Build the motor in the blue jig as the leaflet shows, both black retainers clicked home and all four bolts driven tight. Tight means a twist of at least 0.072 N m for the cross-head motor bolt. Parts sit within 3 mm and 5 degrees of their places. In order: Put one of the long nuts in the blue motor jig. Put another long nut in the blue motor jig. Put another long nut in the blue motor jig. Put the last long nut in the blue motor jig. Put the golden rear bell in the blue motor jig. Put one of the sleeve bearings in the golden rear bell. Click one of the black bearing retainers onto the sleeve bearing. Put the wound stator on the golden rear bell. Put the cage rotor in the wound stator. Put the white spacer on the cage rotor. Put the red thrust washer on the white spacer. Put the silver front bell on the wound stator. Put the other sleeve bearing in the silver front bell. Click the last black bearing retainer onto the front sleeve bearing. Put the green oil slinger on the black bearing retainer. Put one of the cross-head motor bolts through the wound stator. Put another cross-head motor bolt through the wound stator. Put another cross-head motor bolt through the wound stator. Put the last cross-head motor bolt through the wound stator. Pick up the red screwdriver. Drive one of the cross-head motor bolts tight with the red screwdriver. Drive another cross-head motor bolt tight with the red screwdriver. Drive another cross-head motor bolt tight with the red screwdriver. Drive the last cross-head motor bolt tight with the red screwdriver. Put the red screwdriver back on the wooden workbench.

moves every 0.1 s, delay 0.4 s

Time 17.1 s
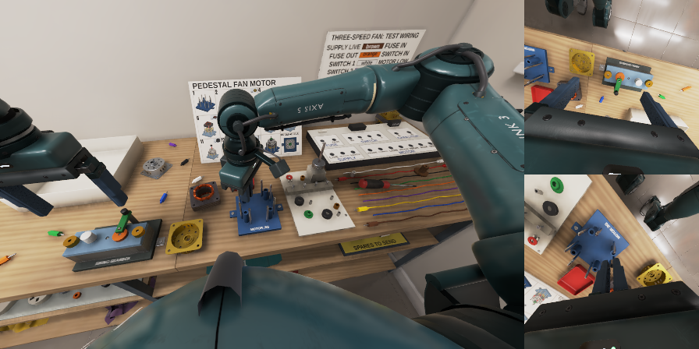C544 R489591316500600500466500406007e563525321 L424563295500600500401500484110e370519244 E490545

hold
hold
R500500500
hold
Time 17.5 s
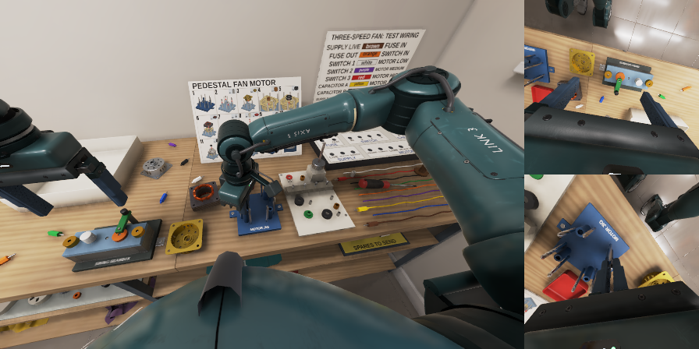C544 R489600316500600500466500406007e562529322 L424563295500600500401500484110e370519244 E490545

hold
R500501501
R501502503
R501503503
R501504502
R500504500
R500503500
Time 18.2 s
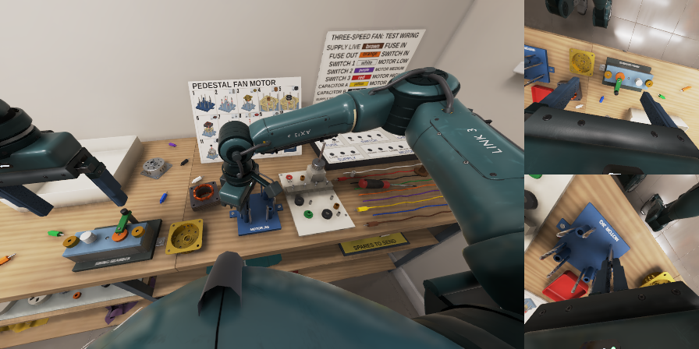C544 R489601317500600500466500406007e562529322 L424563295500600500401500484110e370519244 E490545

R500503500
R500503500
R500504500
R500504500
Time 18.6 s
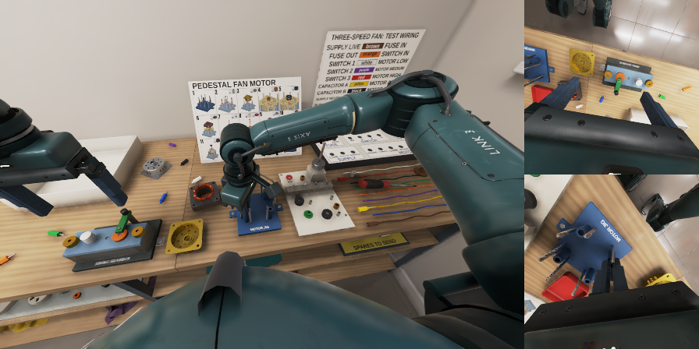C544 R489602317500600500466500406007e562530322 L424563295500600500401500484110e370519244 E490545

R500503500
hold
hold
R500500500500500500508
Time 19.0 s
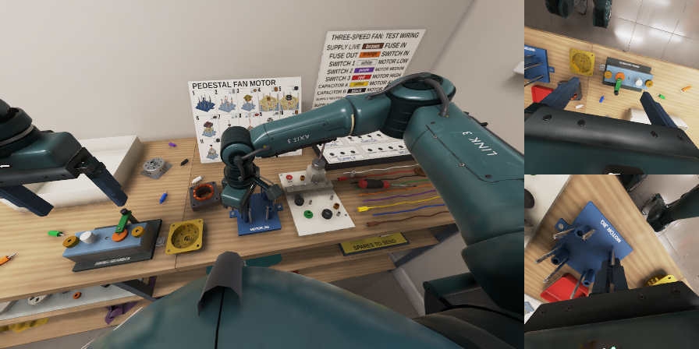C544 R489604317500600500466500406007e562531322 L424563295500600500401500484110e370519244 E490545

hold
hold
hold
hold
hold
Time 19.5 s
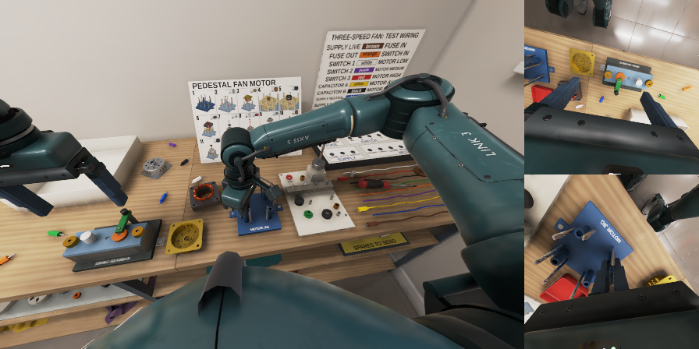C544 R489604317500600500466500406015e562531322 L424563295500600500401500484110e370519244 E490545

R501481500
R502462501500502500500e507478497
R507452502500506500500e511472495
R515451504500512500505e518474493
R528460508500522500500e530478490
R539472511499532500500e539484487
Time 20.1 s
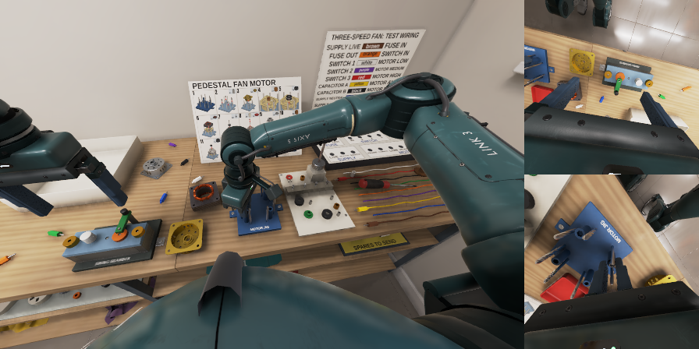C544 R490598317500600500466500406015e564527321 L424563295500600500401500484110e370519244 E490545

R547485514499539500500
R551495516500542500500
R552500516500543500500
R552501516500543500500
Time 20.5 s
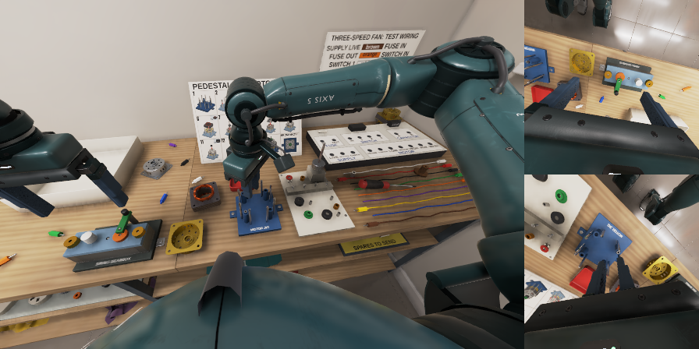C544 R499580320500600501443500418020e576517317 L424564295500600500401500484110e370519244 E490545

R552500515500543500500e540502475
R553501515500544499500e537503474
R552502515500543499500e532507475
R550507515500542500500e529510475
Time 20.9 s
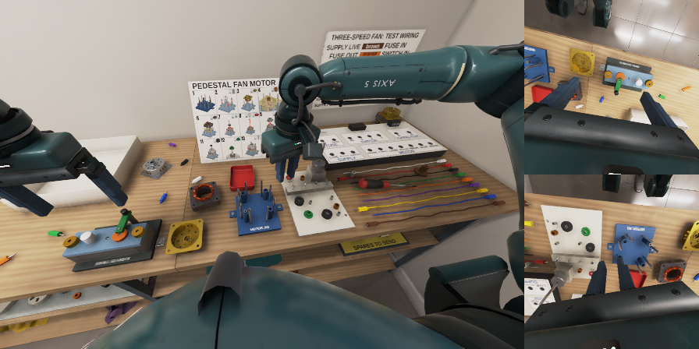C544 R520577327499600500405499468020e596518309 L424563295500600500401500484110e370519244 E490545

R543520513500536500500
R534535511500527500500
R522547507500518500500
R513551504500511500500
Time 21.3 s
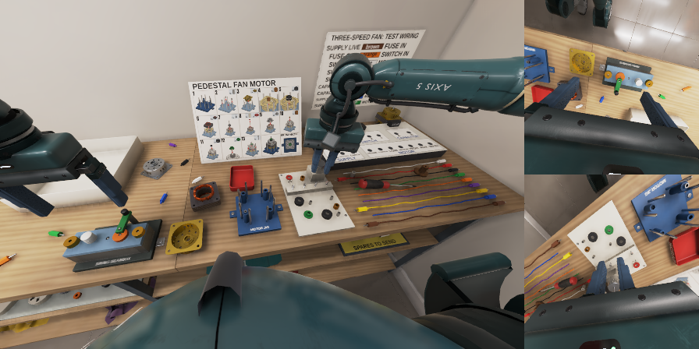C544 R543578333500600500405500532020e611521297 L424563295500600500401500484110e370519244 E490545

R506549502500505499500e498513505
R503544501500502499500e497510506
R500529501
R500513500
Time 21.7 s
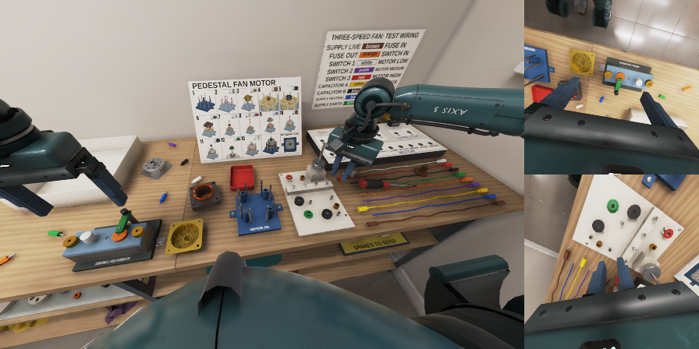C544 R556594337500600500424500565020e616529293 L424563295500600500401500484110e370519244 E490545

R500504500
hold
hold
hold
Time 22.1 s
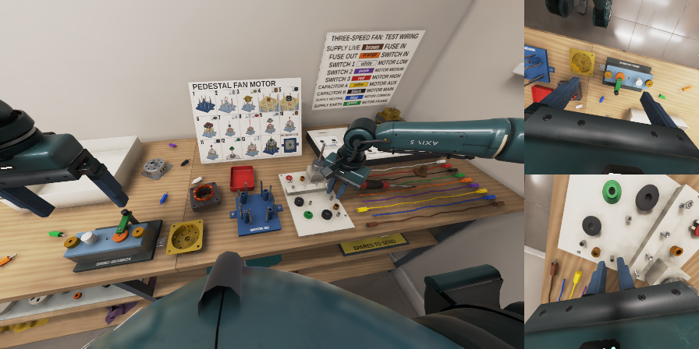C544 R557611338500600500426501567020e615533296 L424564295500600500401500484110e370520244 E490545

hold
R500500500500510500500
R500502500500520500500
R500503500500526500500
R500504500501526501500
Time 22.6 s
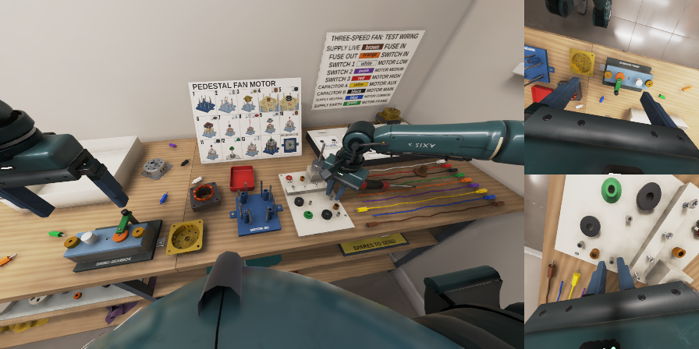C544 R557611338500600500426500567020e615533296 L424564295500600500401500484110e370520244 E490545

R500506501501520501500
R500507500500512500492
R500505500
R500502500500501500500
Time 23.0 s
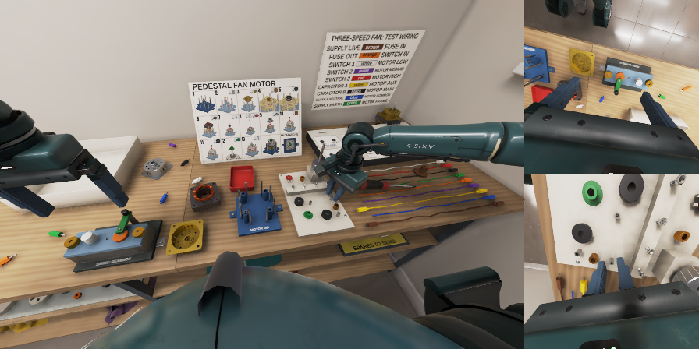C544 R557613337500600500453500588020e615534296 L424564295500600500401500484110e370519244 E490545

R500500500500500500495
hold
R500500500500500500497
hold
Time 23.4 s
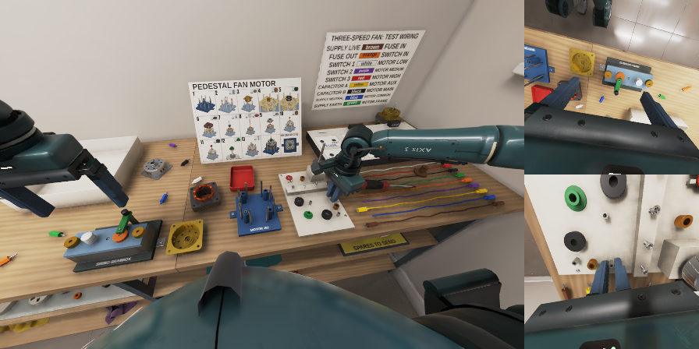C544 R557615338500600500463500593012e615535296 L424564295500600500401500484110e370519244 E490545

hold
hold
hold
R499482500e502491497
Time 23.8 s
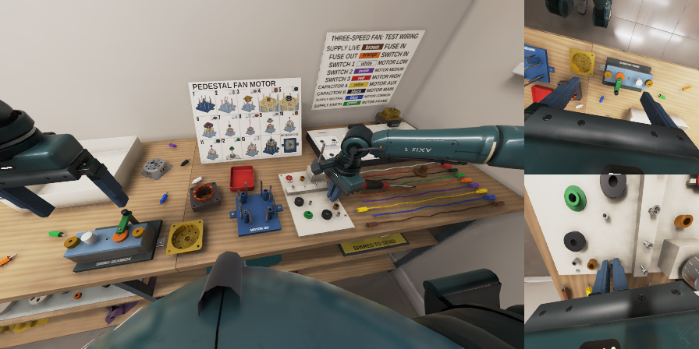C544 R557615338500600500463500593007e615535296 L424564295500600500401500484110e370519244 E490545

R498464500e503485495
R494453499500499500500
R488452499500498500500
R477456499500497500500
R466463499500496500500
R456475498499494500500e473482523
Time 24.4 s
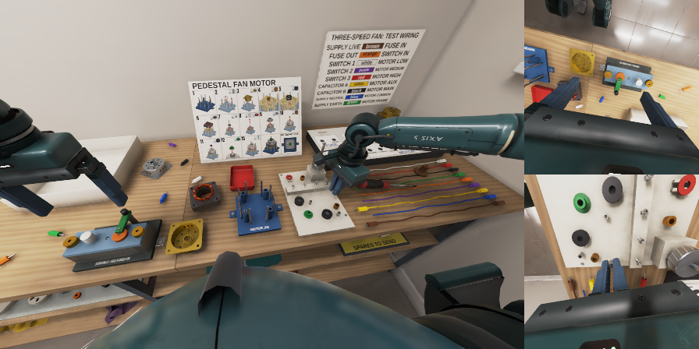C544 R556601338500600500463500593007e616530295 L424563295500600500401500484110e370519244 E490545

R450486498499493500500e465484527
R448491498500493500500e462488527
R447492498500493500500e460491525
R447492497500493501500e458491522
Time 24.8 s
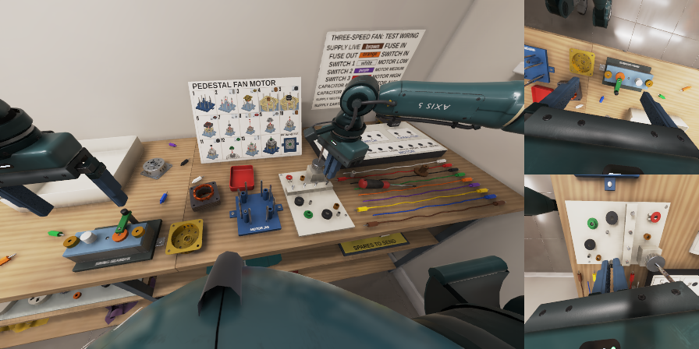C544 R542585337500600500457500590007e608523301 L424563295500600500401500484110e370519244 E490545

R448492497500494501500
R448492498500494500500
R448494497500493500500
R449499498500493501500
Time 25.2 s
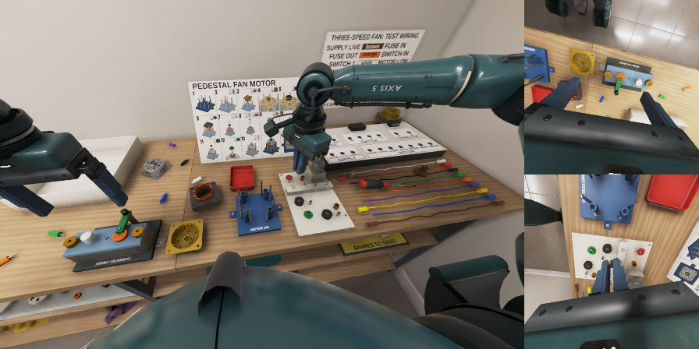C544 R519582336500600500448500585007e590518312 L424563295500600500401500484110e370519244 E490545

R453509498500494501500
R465526499501495500500
R478540500501497500500e477518506
R491543500e490517504
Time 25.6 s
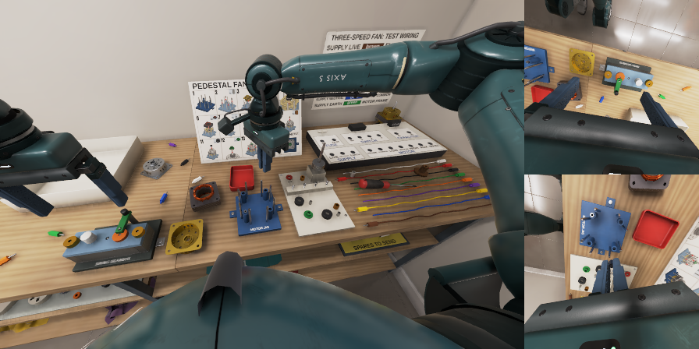C544 R497579335500600500439501580007e570516319 L424563295500600500401500484110e370519244 E490545

R498537500
R500524500
R501512500
R501504501
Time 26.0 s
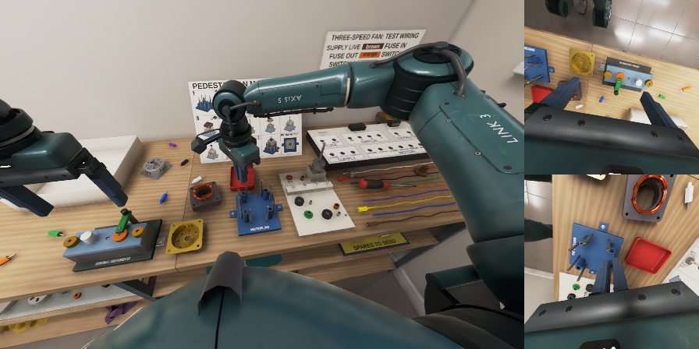C544 R486594334501600500436500577007e558523321 L424563295500600500401500484110e370519244 E490545

hold
R500500500
hold
hold
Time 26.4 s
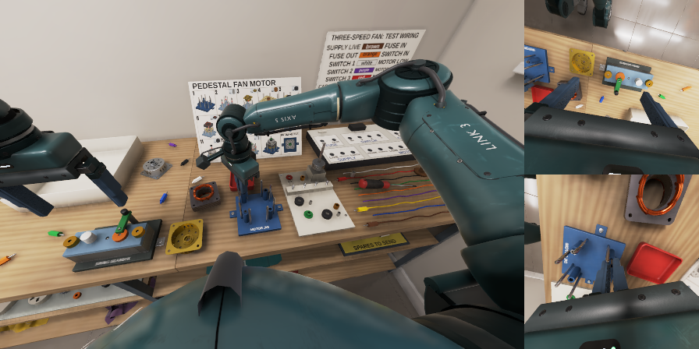C544 R486601335500600500436500577007e558527322 L424563295500600500401500484110e370519244 E490545

R500501500
R501503500
R501504501
R501504501
R500504500
R500504500
R500504500
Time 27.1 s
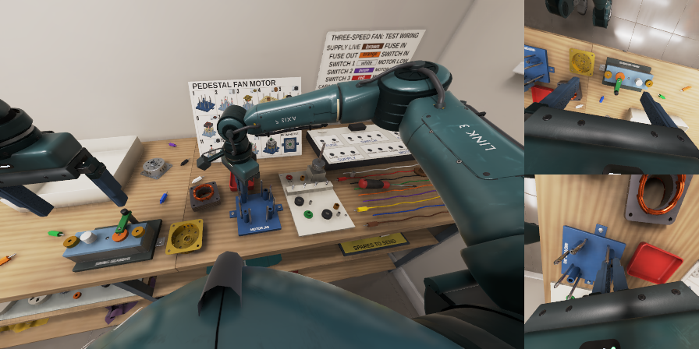C544 R486602335500600500436500577007e558527322 L424563295500600500401500484110e370519244 E490545

R500504500
R500504500
hold
hold
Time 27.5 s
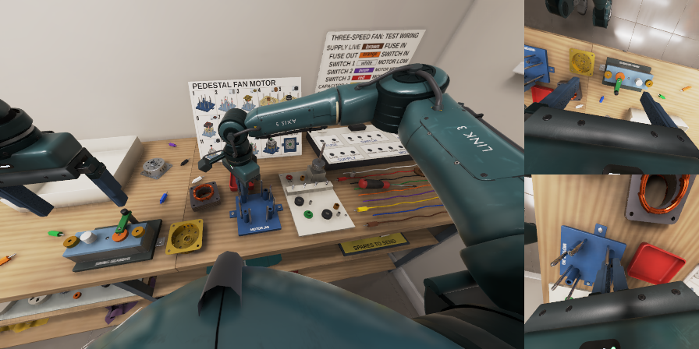C544 R486603335500600500436500577007e558528322 L424563295500600500401500484110e370519244 E490545

R500500500500500500508
hold
hold
hold
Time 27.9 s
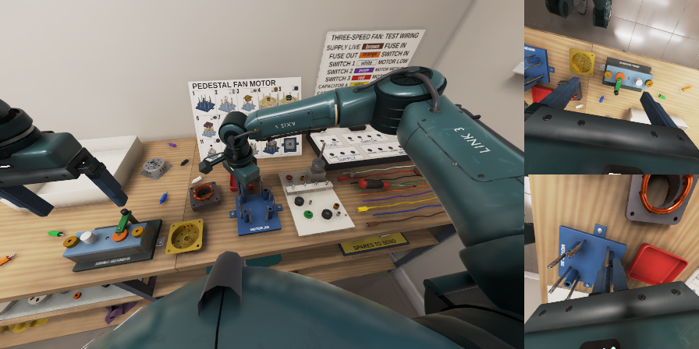C544 R486604335500600500436500577007e558529322 L424563295500600500401500484110e370519244 E490545

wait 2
R501481500
R503463500500502500500
R510454499500506500500
R521456499500510500505
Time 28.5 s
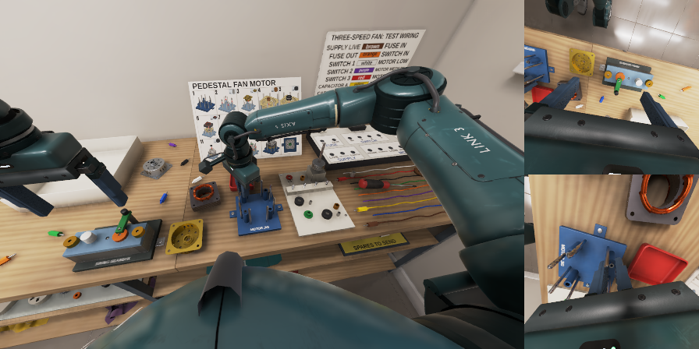C544 R486604335500600500436500577015e558529322 L424563295500600500401500484110e370519244 E490545

R535469499500517500500
R547485498500524500500
R553496498500528500500e549492485
R554499498499528500500e548495482
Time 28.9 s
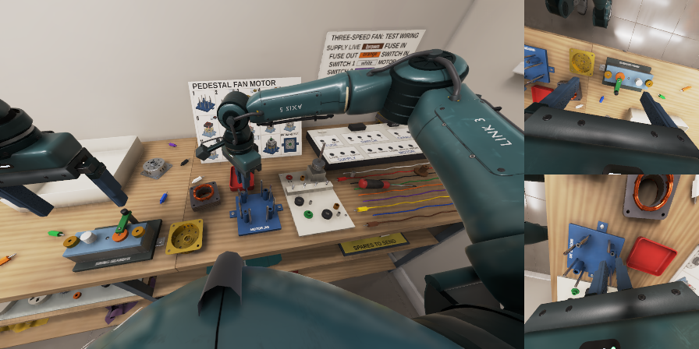C544 R490589335500600500440500580015e564520320 L424563295500600500401500484110e370519244 E490545

R554500498499528500500e547500480
R553503498500528500500e547503477
R549512499500525500500e540508478
R542524499500522499500e532513482
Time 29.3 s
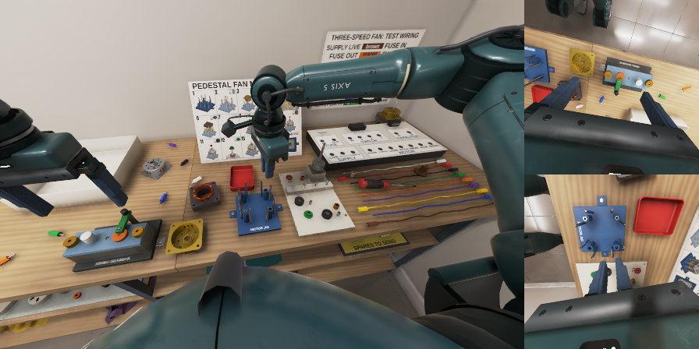C544 R510583334500600501473499596015e585516314 L424563295500600500401500484110e370519244 E490545

R529538500500515499500e521518490
R517548500500508500500e509519498
R508548500500504500500
R503542500
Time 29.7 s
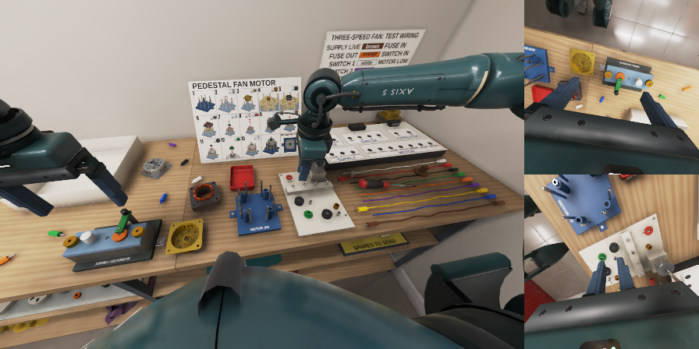C544 R532586333499600500513500599020e603519305 L424563295500600500401500484110e370519244 E490545

R501527500
R500513500500500500500
hold
hold
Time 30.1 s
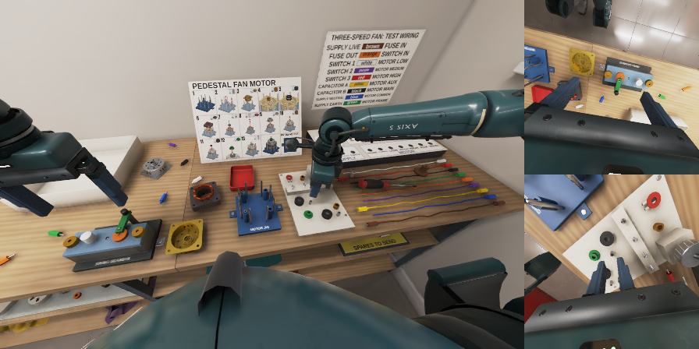C544 R539606333500600500525500597020e604528305 L424563295500600500401500484110e370519244 E490545

R500500501
hold
R500500500
hold
